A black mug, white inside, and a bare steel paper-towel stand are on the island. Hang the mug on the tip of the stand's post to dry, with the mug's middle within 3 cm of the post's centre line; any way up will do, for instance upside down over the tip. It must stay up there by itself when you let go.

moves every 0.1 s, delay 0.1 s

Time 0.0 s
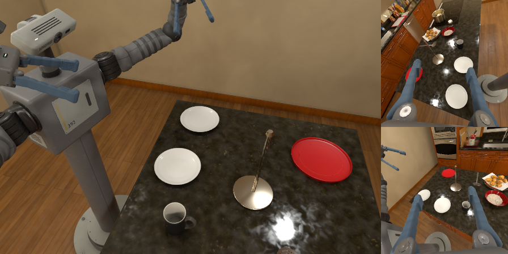C544 R434592392586544527530500405124e368631327 L506602493517560422409540510124e480640573

hold
R503507498
R507518496500499502500
R511533492499498503500
R515545489499497504500
R516555486498497504500
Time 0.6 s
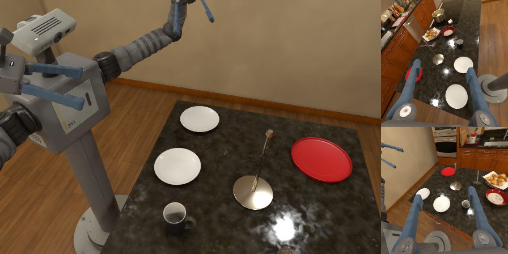C544 R436599390585546528531500405124e368635325 L506602493517560422409540510124e480640573

R516560484498497505500e488548491
R515563482498498505500e484550493
R513565481499498504500e480551495
R512565480499498504500
R511565480
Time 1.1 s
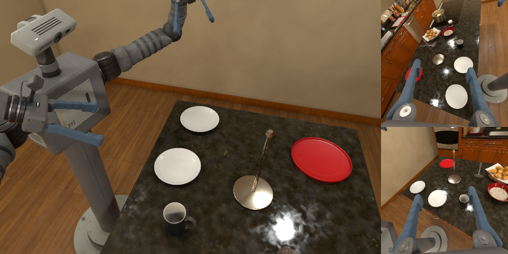C544 R442624383581551530535500406124e363655322 L506602493517560422409540510124e480640573

R510565480499499503500
R510565480499499502500
R510565479e464543507
R510565479e464542510
R511565479500501500500
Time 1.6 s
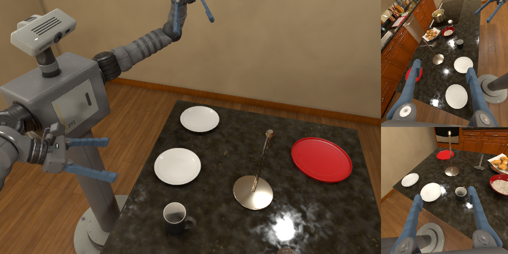C544 R447651375579553531537500407124e349674323 L506602493517560422409540510124e480640573

R512565479500502499500
R514564480501502497500
R516564481501503496500
R519563483502503495500e479543523
R523562484502504494500e487546526
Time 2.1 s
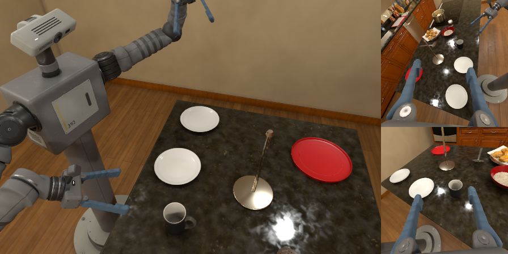C544 R453677367581550530535500406124e335691329 L506602493517560422409540510124e480640573

R527557488502505493500
R530550492502506492500
R530539497502505493500
R527528500502504494500
R520517501501503496500
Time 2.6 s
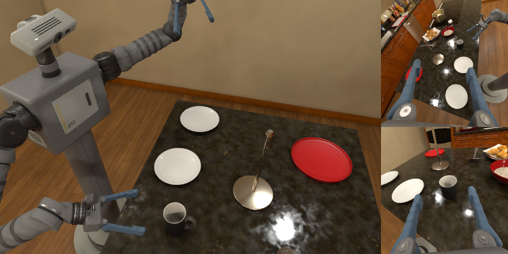C544 R464698363587540527529500404124e333709340 L506602493517560422409540510124e480640573

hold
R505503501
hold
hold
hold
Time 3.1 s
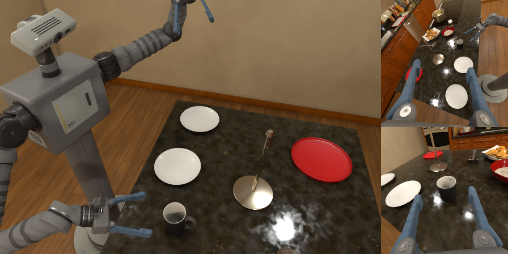C544 R468702363589538525527500404124e335714343 L506602493517560422409540510124e480640573

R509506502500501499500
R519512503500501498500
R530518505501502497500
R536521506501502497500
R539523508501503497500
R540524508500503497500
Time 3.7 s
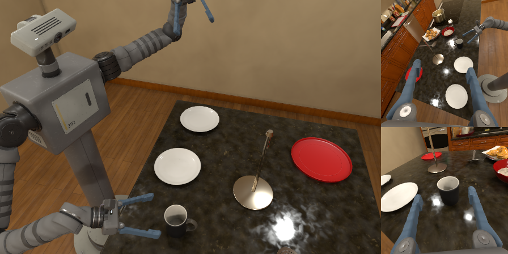C544 R476706364590536524526500403124e342719346 L506602493518560422409540510124e480640573

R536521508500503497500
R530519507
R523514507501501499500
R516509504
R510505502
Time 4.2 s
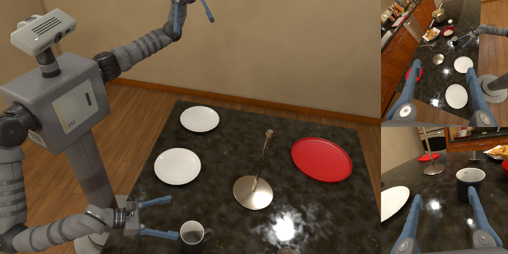C544 R490714367592532521522500403124e353726353 L506602493518560422409540510124e480640573

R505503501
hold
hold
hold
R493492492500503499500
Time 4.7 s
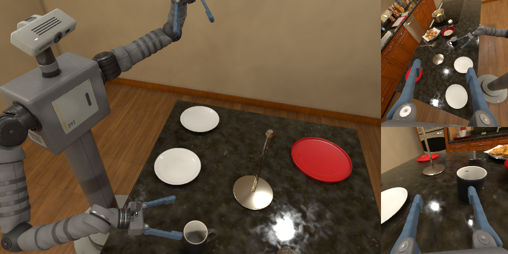C544 R493716368593532521522500402124e355726355 L506602493517560422409540510124e480640573

R488485483500505499500
R495482469500508499500
R511485461500509499500
R531496461501510499500
R543506467500509499500
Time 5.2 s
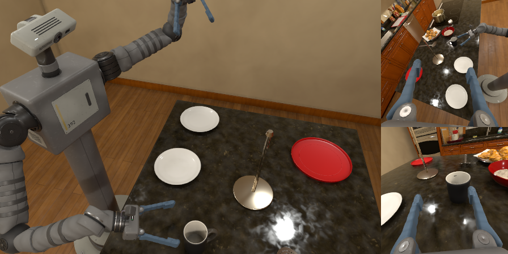C544 R493711358594531513513500401124e354725353 L506602493517560422409540510124e480640573

R544513478500508500500
R539515487500507500500
R530514494500506500500
R522511498500505500500
R513507500
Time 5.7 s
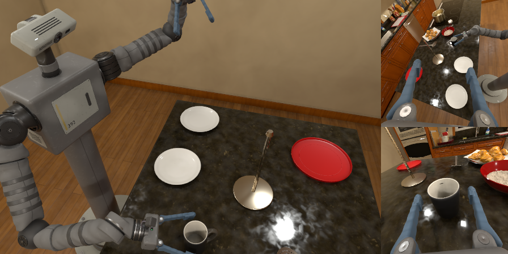C544 R508716350595530503503500400124e368726357 L506602493518560422409540510124e480640573

hold
hold
hold
R500500500500501500460
R500500500500500500460
R500500500500500500460
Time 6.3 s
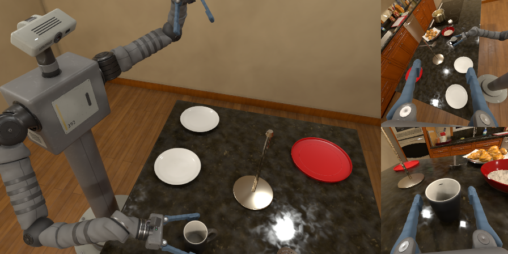C544 R511717350595530501501500400124e371727360 L506602493517560422409540510124e480640573

hold
hold
hold
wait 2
R500500500500500500460
R500500500500500500460
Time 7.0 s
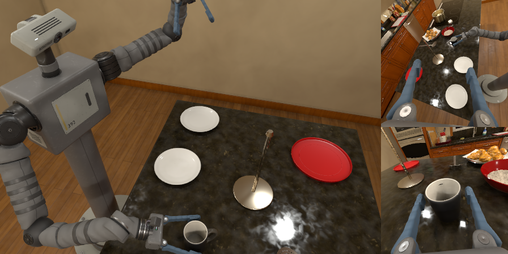C544 R511717350595530501501500400097e371727360 L506602493517560422409540510124e480640573

R500500500500500500460
R500500500500500500490
R500499500500500500490
R500492500500500500490
R500483501500499500500
R498469501500497499500
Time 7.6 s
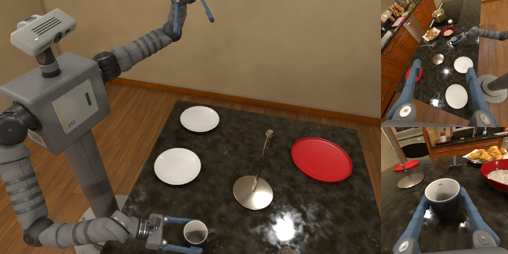C544 R511717350595530501501500400077e371727359 L506602493517560422409540510124e480640573

R496461502500496499500e506486485
R494460502500496500500e505485485
R494466503500497500500
R496478502
hold
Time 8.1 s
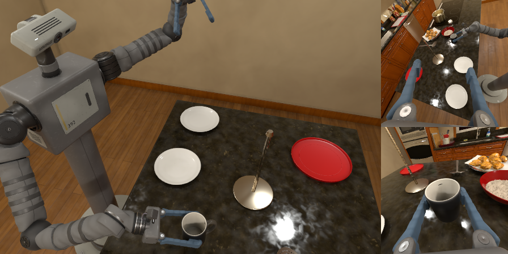C544 R509703351595530505505500400077e373722354 L506602493517560422409540510124e480640573

R499496500
hold
hold
hold
R503494502495498499500
R505489505490496497500
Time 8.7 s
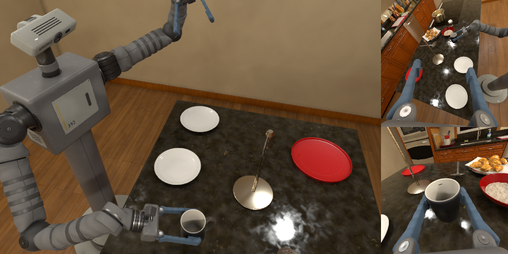C544 R508701351595530506506500400077e373721353 L506602493517560422409540510124e480640573

R509482507485494496500
R510479509481492495500
R512475510479492494500
R512474511478492493500
R513474512478492493500
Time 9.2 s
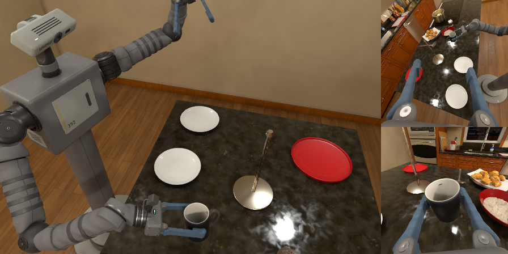C544 R512694354596526508513479403077e376717350 L506602493517560422409540510124e480640573

R513474511478493493500
R513474512478493493500
R514473512478493493500
R514472512478493492500
R514473512478494492500
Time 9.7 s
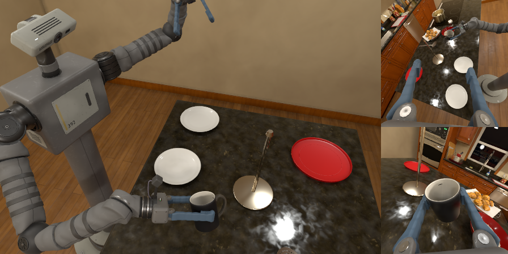C544 R517685358597520510519452415077e380710346 L506602493517560422409540510124e480640573

R514473513478494492500
R514473513478495492500
R515473513478495492500
R515473513478495492500
R515473513478495491500
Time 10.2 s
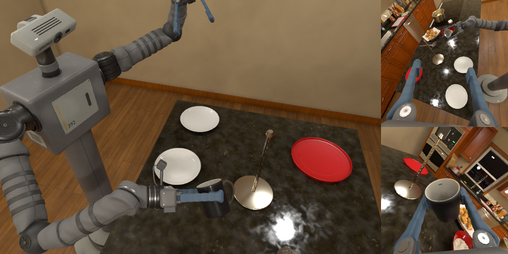C544 R524672364598512514518423439077e386702344 L506602493517560422409540510124e480640573

R515473514478495491500
R515474514478496491500
R516474514478496491500
R516474514478497490500
R516474513478497490500
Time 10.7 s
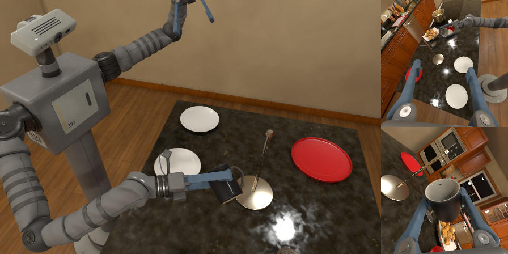C544 R530662370598505517511406467077e392694342 L506602493517560422409540510124e480640573

R516475514478497490500
R516475514478497490500
R516476514478497490500
R516476514478498490500
R516477514478499490500
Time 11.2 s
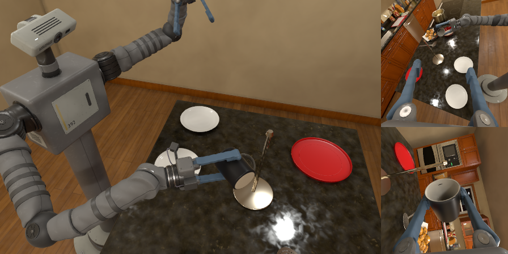C544 R537651376598497522497400498077e398685342 L506602493517560422409540510124e480640573

R516477514478499489500
R516478515478499489500
R516479514478499489500
R516480515479499489500
R516481515479499489500
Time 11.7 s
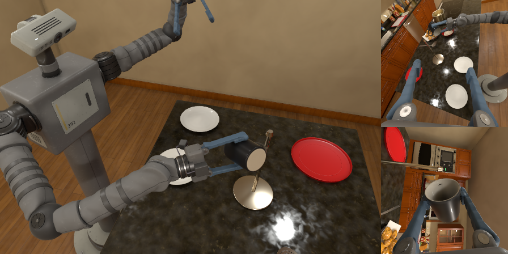C544 R543643381596490525484405526077e405675344 L506602493517560422409540510124e480640573

R516482515479499489500
R516482514479500489500
R516483514479500489500
R516484515478501488500
R516486515478501488500
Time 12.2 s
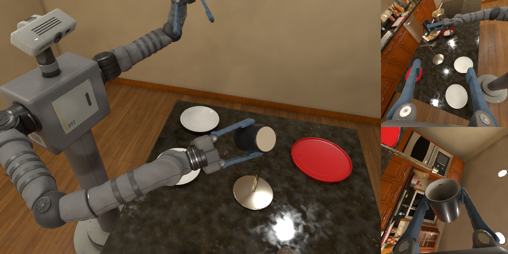C544 R550636387594483530469421553077e411664347 L506602493518560422409540510124e480640572

R515487515479501488500
R515489514479501488500
R515490515479501488500
R515492514479502488500
R515493514480502488500
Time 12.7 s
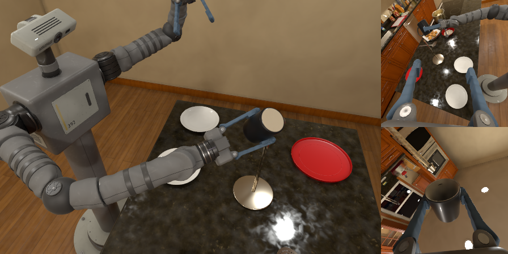C544 R557630394590477536457450575077e417657353 L506602493518560422409540510124e480640573

R515496514480502488500
R514497514480503487500
R513498513481503488500e515497522
R512500511483503489500e513497521
R510501509486502491500e511495518
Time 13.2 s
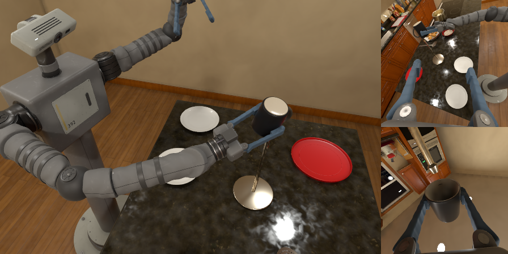C544 R563628399587472541454482587077e424656362 L506602493518560422409540510124e480640573

R507501507489502493500e509497515
R504500504493501495500e505498509
hold
hold
hold
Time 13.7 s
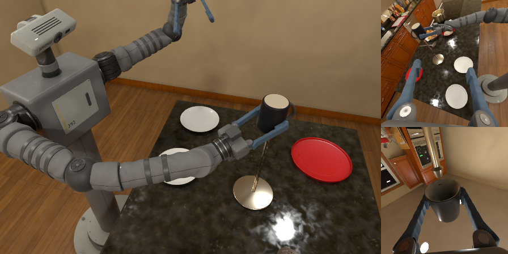C544 R566629402585470543455500589077e427654367 L506602493517560422409540510124e480640573

hold
R501510501
R502521501
R503536501
R503544500
R503550500
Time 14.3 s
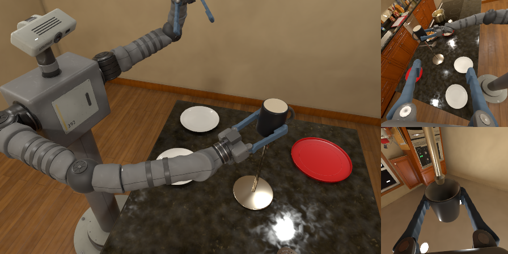C544 R566633402585470543455500589077e428658368 L506602493517560422409540510124e480640573

R502550501
R501544500
R500535500
R500524500
R500516501
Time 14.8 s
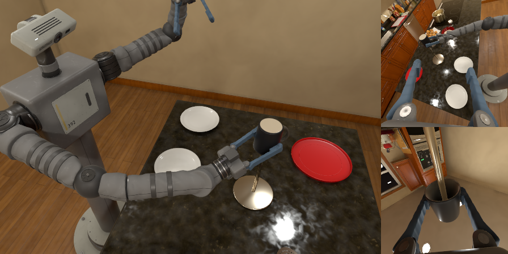C544 R567653402585470543455500589077e428669371 L506602493517560422409540510124e480640573

R500508501
R500504500
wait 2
R500502500500500500540
R500502500500500500540
R500502500500500500540
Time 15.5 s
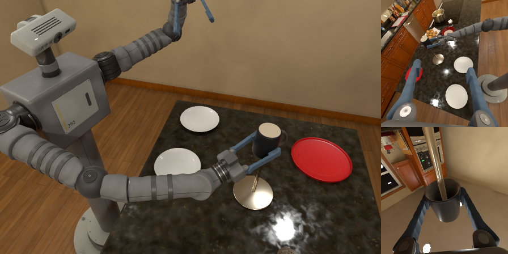C544 R567657402585470543455500589077e428671372 L506602493517560422409540510124e480640573

R500502499500500500540
R500501499500500500531
hold
hold
hold
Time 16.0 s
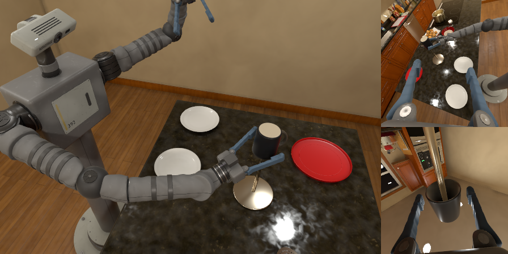C544 R567658402585470543455500589117e429671372 L506602493517560422409540510124e480640573

hold
hold
R495500498
R487500494
R475500487
R463500481
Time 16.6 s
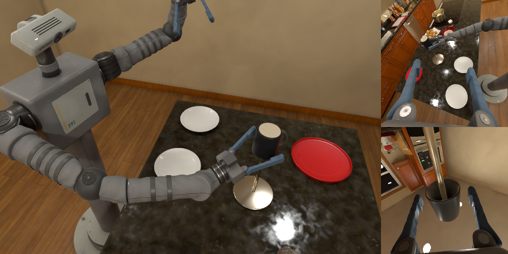C544 R566658402585470543455500589124e427672370 L506602493517560422409540510124e480640573

R454499476
R449500474
R451499476
R457499479
R469500485
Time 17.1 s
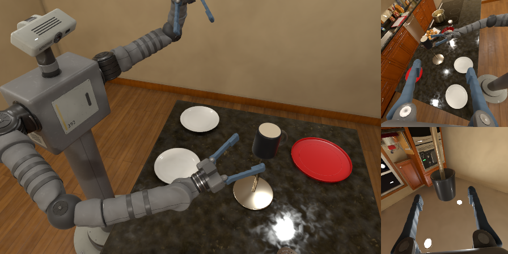C544 R548658392585470543455500589124e411678350 L506602493517560422409540510124e480640573

R482499491
hold
R498500500
hold
hold
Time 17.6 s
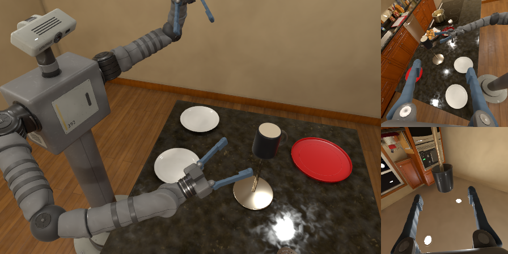C544 R540658389585470543455500589124e403680344 L506602493517560422409540510124e480640573

hold
hold
hold
hold
hold
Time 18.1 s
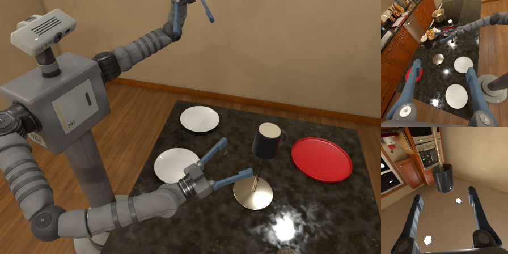C544 R540658389585470543455500589124e403680344 L506602493517560422409540510124e480640573

hold
hold
hold
hold
hold
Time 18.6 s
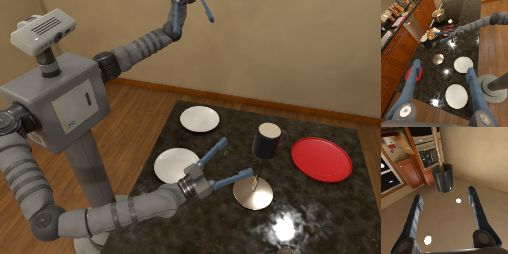C544 R540658389585470543455500589124e403680344 L506602493517560422409540510124e480640573

done
